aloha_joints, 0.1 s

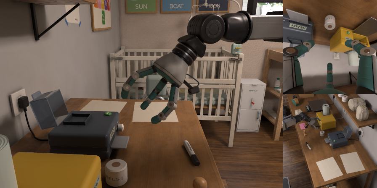R joints -21 54 94 -1 -48 -59, 767 268 209, 62 23 -75, 4 94 33, 91, tips 0 -54 147, 46 27 147, -46 27 147. Torso joints 769. Camera 722 811 408, 8 -95 -30, -100 -8 -1
[-0.368, 0.054, 0.094, -0.015, -0.838, -1.038, 0.64, 0.000, -0.054, 0.147, 0.046, 0.027, 0.147, -0.046, 0.027, 0.147, 0.769]

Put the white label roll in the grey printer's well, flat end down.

[-0.368, 0.052, 0.093, -0.016, -0.823, -1.037, 0.64, 0.000, -0.054, 0.147, 0.047, 0.027, 0.147, -0.047, 0.027, 0.147, 0.741]
